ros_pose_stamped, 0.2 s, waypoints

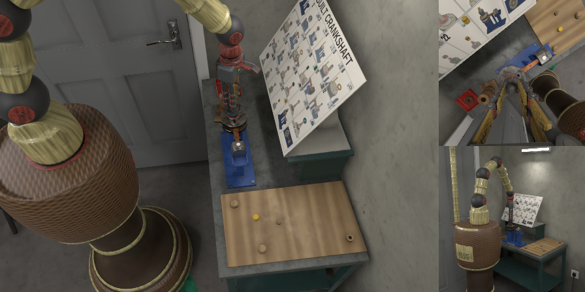R 588 -1 268, -1 0 -100, -78 -63 1, 32. Base. Camera 302 -709 1096, 17 55 -82, 92 -39 -7
pose: {position: {x: 0.5885, y: -0.0013, z: 0.2680}, orientation: {x: 0.903, y: -0.430, z: -0.004, w: 0.002}}
gripper: {position: 0.0315}
base: {forward: 0.0000, left: 0.0000, turn_left: 0.000}

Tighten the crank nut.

pose: {position: {x: 0.5890, y: -0.0016, z: 0.2678}, orientation: {x: 0.902, y: -0.431, z: -0.004, w: 0.001}}
gripper: {position: 0.0175}
base: {forward: 0.0008, left: 0.0000, turn_left: 0.000}
